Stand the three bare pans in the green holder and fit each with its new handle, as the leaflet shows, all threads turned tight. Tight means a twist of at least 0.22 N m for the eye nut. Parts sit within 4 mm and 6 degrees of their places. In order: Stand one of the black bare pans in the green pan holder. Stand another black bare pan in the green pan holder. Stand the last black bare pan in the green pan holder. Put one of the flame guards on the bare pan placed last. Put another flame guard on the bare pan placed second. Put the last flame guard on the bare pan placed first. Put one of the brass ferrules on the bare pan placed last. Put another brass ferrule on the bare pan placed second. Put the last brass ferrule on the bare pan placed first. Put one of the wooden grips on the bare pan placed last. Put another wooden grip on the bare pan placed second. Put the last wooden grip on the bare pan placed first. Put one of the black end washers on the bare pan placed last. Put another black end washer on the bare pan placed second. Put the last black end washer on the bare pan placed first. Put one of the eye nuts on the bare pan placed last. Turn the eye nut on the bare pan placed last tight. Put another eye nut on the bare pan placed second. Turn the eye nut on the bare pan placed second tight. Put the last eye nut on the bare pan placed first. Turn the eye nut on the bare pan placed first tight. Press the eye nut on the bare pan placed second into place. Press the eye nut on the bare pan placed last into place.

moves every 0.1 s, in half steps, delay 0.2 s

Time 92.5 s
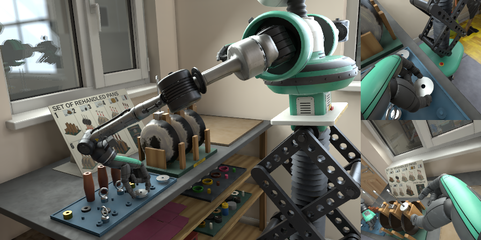C514 R547526619450548427417500556021t514522625i515572626m506543574r490540566l478539559e675505632 L462616488528591470427500431023t515480624i516428625m506456566r490460559l479461553e498535468

L510406534t501483496m500499498r499499499l500499499
L515402545e501456468
L517404551e500460478
L518404553501500497500m500499500r500498499l500499499e500466488
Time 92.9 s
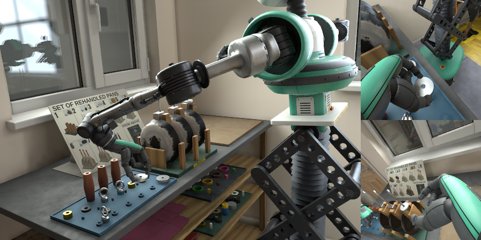C514 R547526619450548427417499556021t514522625i515572626m506543574r490540566l478539559e675505632 L463601492527591470427499431023t515480624i516428625m506456563r490459557l479460552e499528459

L518402553
L516402554
L518404553
L518402553
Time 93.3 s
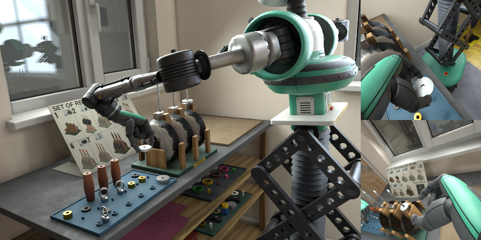C514 R547526619450548427417499556021t514522625i515572626m506543574r490540566l478539559e675504632 L467581503528591470427499432024t515480624i516428625m506455563r490457556l478459551e499520456

L516402554
L516404554e488472522
L516406554e487470528
L518406557e487472532
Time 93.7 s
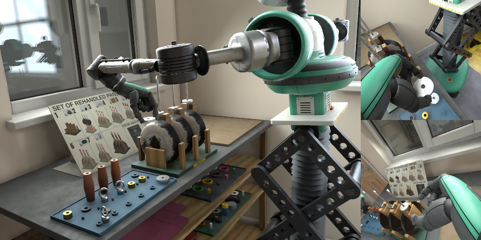C514 R547526619450548427417499556021t514522625i515572626m506543574r490540566l478539559e675504632 L471560514528591470427500431024t515480624i516428625m506455563r490457556l478458551e498516458

L521408562e486474540
L522414567e486472548
L523426576e487472554
L527438585
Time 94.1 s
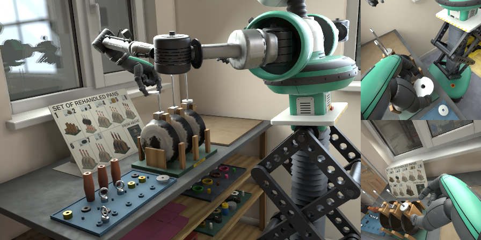C514 R547526619450548427417499556021t514522625i515572626m506543574r490540566l478539559e675505632 L475541526528591470427500431024t515480624i516428625m506455563r490457556l478458551e495510465

L529452593
L531468599
L533484602
L533494602e501486578
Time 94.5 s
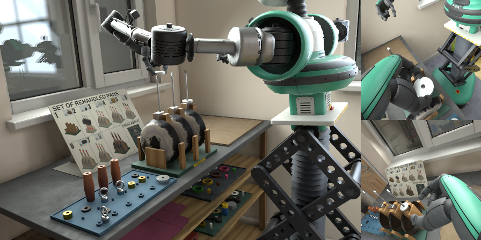C514 R547526619450548427417499556021t514522625i515572626m506543574r490540566l478539559e675505632 L481527543528591470427500431024t515480624i516428625m506455563r490457556l478458551e492505478

L530502590
L522508571
L515514545
L506514520
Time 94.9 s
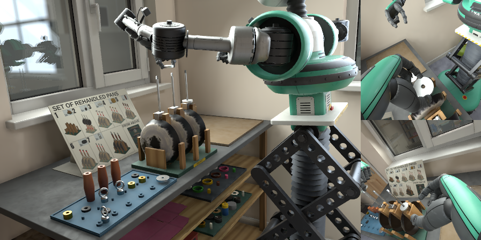C514 R547526619450548427417500556021t514522625i515572626m506543574r490540566l478539559e675505632 L488525564528591469427500432024t515480624i516428625m506455563r490457556l478458551e493502494

L501510504
hold
Lt502483496
hold
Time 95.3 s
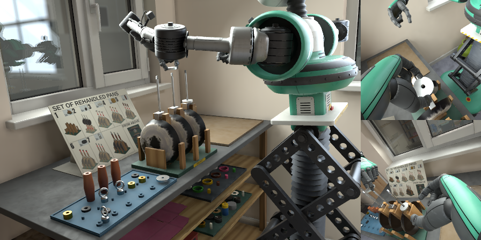C514 R547526619450548427417500556021t514522625i515572626m506543574r490540566l478539559e675505632 L490528570528591470427500431024t515480624i516428625m506455563r490457556l478458551e493503499

hold
L502500499
L502504499501500502500
L502508499503500501500
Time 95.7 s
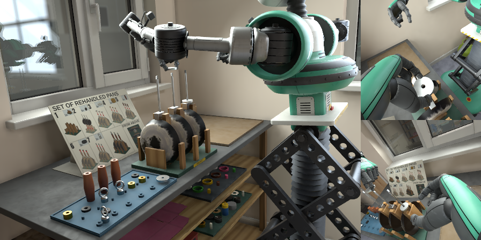C514 R547526619450548427417500556021t514522625i515572626m506543574r490540566l478539559e675505632 L490528570528591470427500431024t516480624i516428625m506455563r490457556l478458551e493504499

L502510499503500501500
L500512500503500501500
L500512500
L500510500501500502500
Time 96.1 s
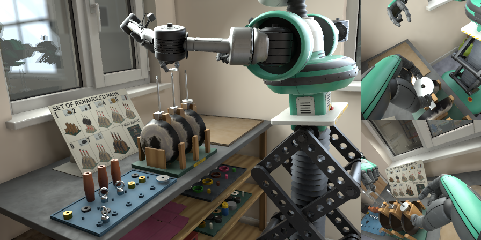C514 R547526619450548427417499556021t514522625i515572626m506543574r490540566l478539559e675505632 L490529570528592471427501431024t516480624i516428625m506455563r490457556l478458551e493504497

L502508499
L502506499
hold
hold
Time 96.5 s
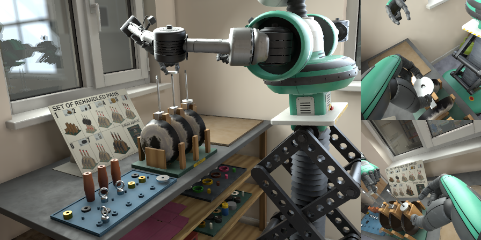C514 R547526619450548427417500556021t514522625i515572626m506543574r490540566l478539559e675505632 L490532570527592472427501431024t516480624i516428625m506455563r490457556l478458551e493506497

hold
L501514502
L501532502
L500552500e499518491
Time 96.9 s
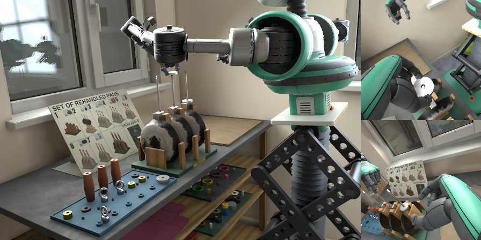C514 R547526619450548427417500556021t514522625i515572626m506543574r490540566l478539559e675505632 L490532570527592472427501431024t516480624i516428625m506455563r490457556l478458551e493506496

L500566500e500522488
L500574500e498528494
L500576500e499532496
L501574502e501530497
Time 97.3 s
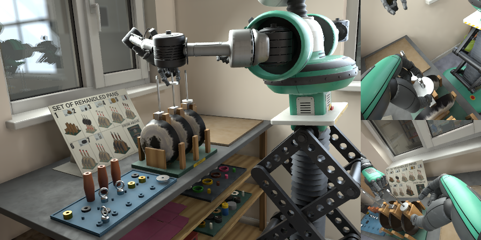C514 R547526619450548427417499556021t514522625i515572626m506543574r490540566l478539559e675505632 L490544570527592472427501431024t516480624i516428625m506455563r490457556l478458551e492509495

L501570502e502528499
L501556502
L500542500
L500526500
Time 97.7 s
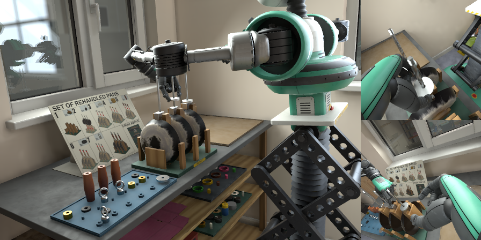C514 R547526619450548427417500556021t514522625i515572626m506543574r490540566l478539559e675505632 L490559571527592472427501431024t516480624i516428625m506455563r490457556l478458551e492516495

L500514500t500487498i501513498
Lt500496499i500505499
Lt500501500i500499500
L502500499t500501500
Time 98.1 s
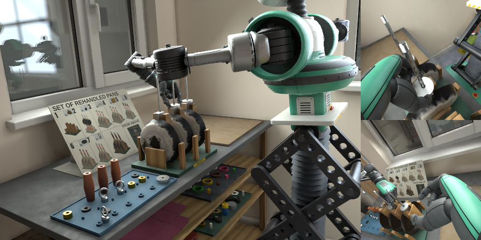C514 R547526619450548427417500556021t514522625i515572626m506543574r490540566l478539559e675505632 L490564571527592472427501431024t516480624i515428626m506455563r490457556l478458551e493519495

Lt500501500i500498500
Lt500502500i500498500
Lt500505500i500494500m500501502r500501501l500501501
Lt499509500i500491500m500501505r500501502
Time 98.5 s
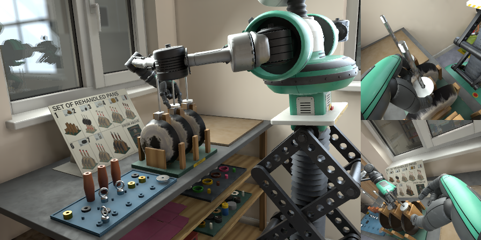C514 R547526619450548427417500556021t514522625i515572626m506543574r490540566l478539559e675505632 L490564571527592472427501431027t516482624i515425625m506455563r490457556l478458551e493519495

Lt499507500m500500506r500502506l500501504
Lm500500506r500501504
Lm500500505l501501506
Lm500501505r500502503l501500503
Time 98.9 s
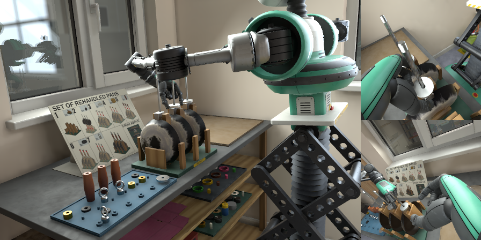C514 R547526619450548427417500556021t514522625i515572626m506543574r490540566l478539559e675505632 L490564571527592472427501431039t515490624i515417626m506456568r490459560l478460553e493519495

Lr500502503l500500503
Lr500501503l500500502
hold
Lr500499501
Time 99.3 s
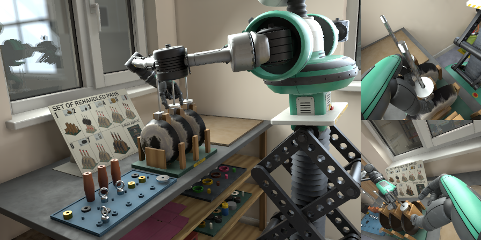C514 R547526619450548427417500556021t514522625i515572626m506543574r490540566l478539559e675505632 L490564571527592472427501431040t515491624i515416625m506457574r490461564l478460558e493519495

Lr500499501
L500496500r500499501l501501501
L500484500
L499464498
L499434498
L499410498e497460499
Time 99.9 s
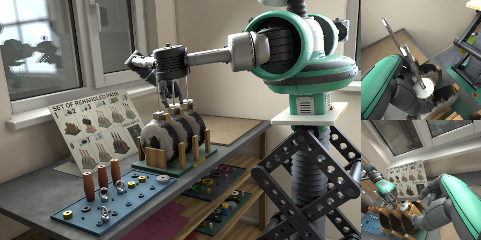C514 R547526619450548427417500556021t514522625i515572626m506543574r490540566l478539559e675505632 L490562571527592472427501431040t515491624i515416625m506457574r490460566l479461560e493518495

L499396496e498452501
L499394491e500454500
L494400476e501460487
L488414455499498498500
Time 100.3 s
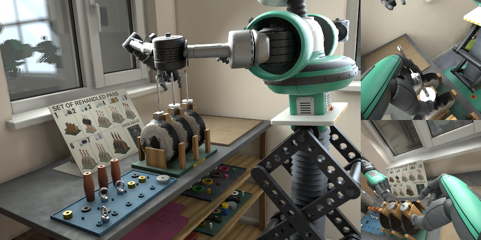C514 R547526619450548427417500556021t514522625i515572626m506543574r490540566l478539559e675505632 L490543570527592472427501431040t515491624i515416625m506457574r490460566l479461560e492511495

L483436430499494498500
L477460410499492498500
L475484399499492498500
L476504397499492498500e510504412
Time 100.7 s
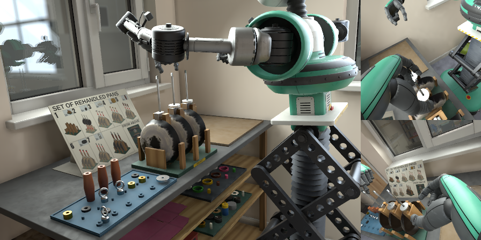C514 R547526619450547427417500556021t514522625i515572626m506543574r490540566l478539559e675505632 L487527559528592473429501429040t515491624i515416625m506457574r490460566l479461560e492505488

L477528403499492498500
L478546412499492498500
L481568424497492499500
L483582437497492499500
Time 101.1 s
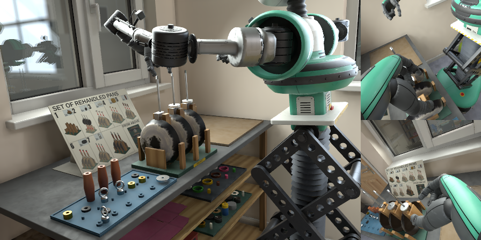C514 R547526619450548427417499556021t514522625i515572626m506543574r490540566l478539559e675504632 L482530538530592475434501425040t515491624i515416625m506457574r490460566l479461560e494506470

L486594449499492498500
L489600457500492500500e517522460
L492602462500492500500
L493602467498492501500
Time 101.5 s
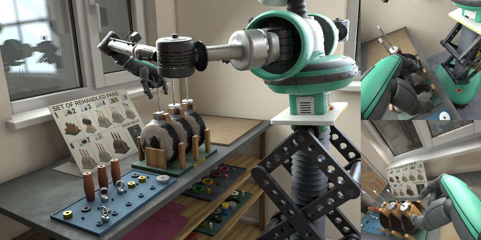C514 R547526619450548427417500556021t514522625i515572626m506543574r490540566l478539559e675504632 L478548526532591476438501421040t515491624i515416625m506457574r490460566l479461560e497512458

L493604467498490501500
L493604467500490500500
L492602465500492500500
L491602468500492500500e505520497
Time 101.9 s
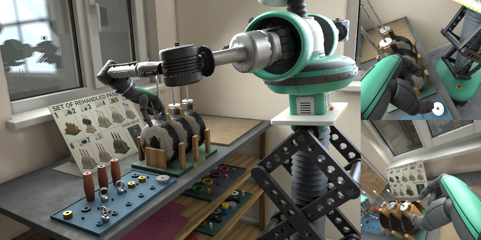C514 R547526619450548427417499556021t514522625i515572626m506543574r490540566l478539559e675505632 L477570518534591477444500417040t515491624i515416625m506457574r490460566l479461560e500517452

L491602468500492500500
L493598471498492501500
L496584476498494501500
L496564483
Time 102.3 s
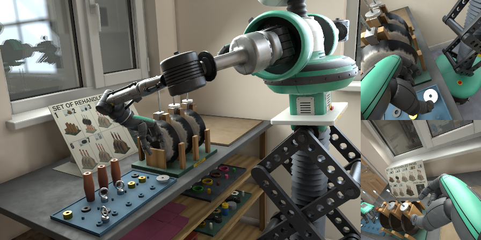C514 R547526619450548427417499556021t514522625i515572626m506543574r490540566l478539559e675504632 L475592512536591479449501414040t515491624i515416625m506457574r490460566l479461560e501522451

L497540492
L499520498
L500506500
hold
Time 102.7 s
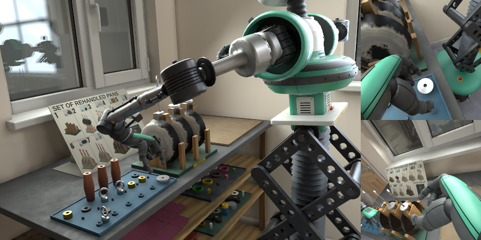C514 R547526619450548427417500556021t514522625i515572626m506543574r490540566l478539559e675505632 L474604509536591479450500413040t515491624i515416625m506457574r490460566l479461560e501527453

hold
hold
L509518511
L519536519
L520548520501498502500
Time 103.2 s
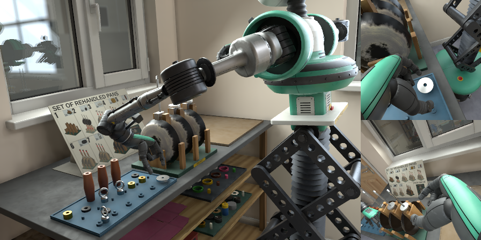C514 R547526619450548427417499556021t514522625i515572626m506543574r490540566l478539559e675505632 L474604509536591479450500413040t515491624i515416625m506457574r490460566l479461560e501528454

L514548515e497514514
L507538507
L502520503
L500508500
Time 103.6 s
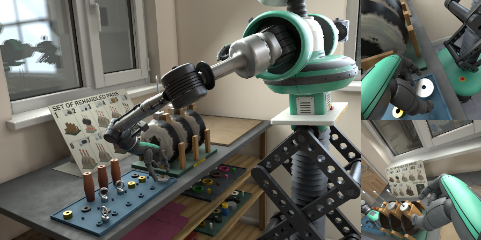C514 R547526619450548427417499556021t514522625i515572626m506543574r490540566l478539559e675505632 L478613512536591480451500413040t515491624i515416625m506457574r490460566l479461560e501531456

hold
hold
Lt500497500i500503500
Lt500491500i500508500
Lt500488500i500512500
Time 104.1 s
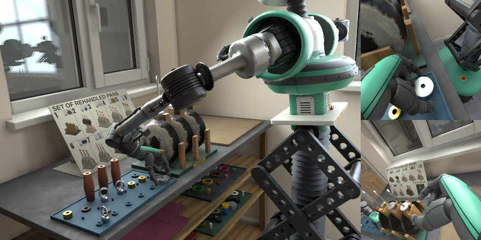C514 R547526619450548427417499556021t514522625i515572626m506543574r490540566l478539559e675504632 L478616513536591480451500413040t515491624i515416625m506457574r490460566l479461560e501532457

Lt500489500i500508500
Lt500491500i500499500
Lt500500499i500504499
Lt500495499i501510499m500500498r500500499l500499498
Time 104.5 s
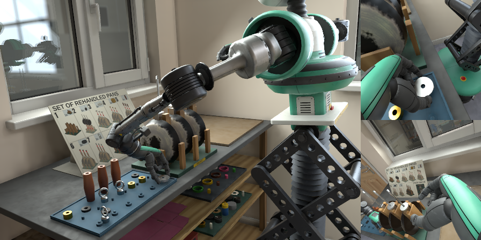C514 R547526619450548427417499556021t514522625i515572626m506543574r490540566l478539559e675504632 L478616513536591480451500413028t515481625i515421626m506457574r490460566l479461560e501532457

Lt501490498i502517498m500500497r500500497l501500497
Lt501486498i502520497m500500497l501500497
Lt501486497m500500497r500500497l501500497
Lm500500497r500500497
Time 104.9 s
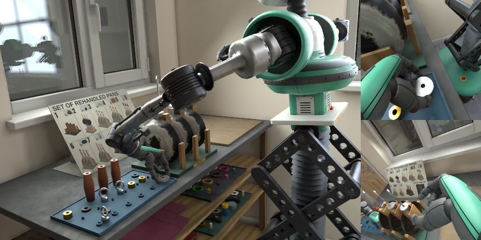C514 R547526619450548427417500556021t514522625i515572626m506543574r490540566l478539559e675504632 L478616513536591480451500413027t515480624i515420626m506456572r490460564l479461558e501532457

Lm500500497r500500497l500500498
Lm500500497r500500497l500500498
Lm500500497r500500497l500500498
Lm500500497l500499498
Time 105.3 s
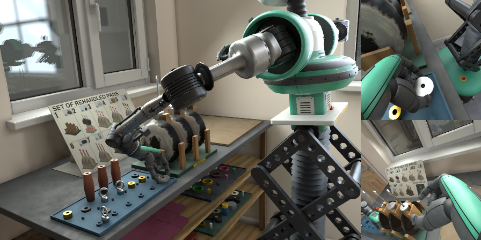C514 R547526619450548427417500556021t514522625i515572626m506543574r490540566l478539559e675504632 L478616513536591480451500413026t515480624i515420626m506456568r490460560l479461555e501532457

Lm500500497r500499498l500499498
Lm500499498
Lm500499498l500499499
Lr499499499l500499499
Ll500499499
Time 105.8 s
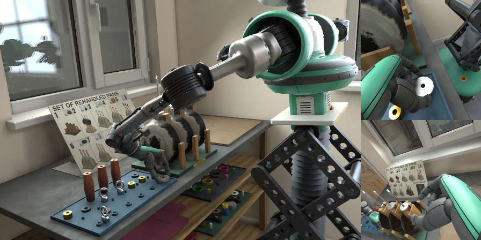C514 R547526619450548427417500556021t514522625i515572626m506543574r490540566l478539559e675504632 L478616513536591480451500413027t515480624i515420626m506456563r491459557l479459552e501532457

Lr499499499
Lr500498499
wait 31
L500496500
hold
hold
hold
hold
hold
hold
hold
L500500500
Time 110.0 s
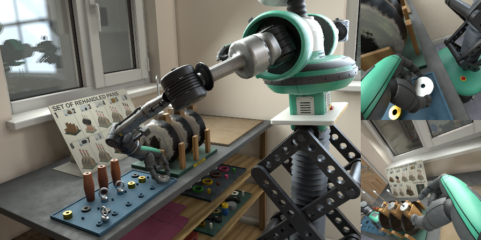C514 R547526619450548427417500556021t514522625i515572626m506543574r490540566l478539559e675504632 L478616513536591480451500413027t515480624i515420626m506455563r490457556l478458551e501532457

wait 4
Lt501491499i501515498m500500502r500501502l500500501
Lt500501500i500505499m500501506r500503503l501503503
Lt500509501i500497500m500502508r500502508l501502505
Lt500510500i500495499m500500506r500501505l501502507
Lt500509500i500494500m500500506r500500503
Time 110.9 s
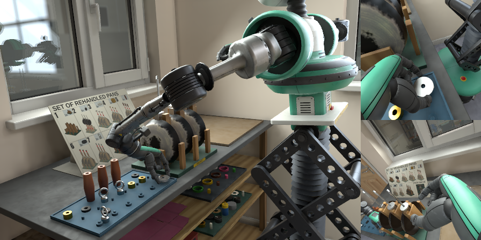C514 R547526619450548427417500556021t514522625i515572626m506543574r490540566l478539559e675504632 L478616513536591480451500413028t515481624i515421626m506456565r490458557l478459552e501532457

Lt500504500i500497500r500500502l500500503
Lr500500502
L500498500r500500502
L500492500r500500502
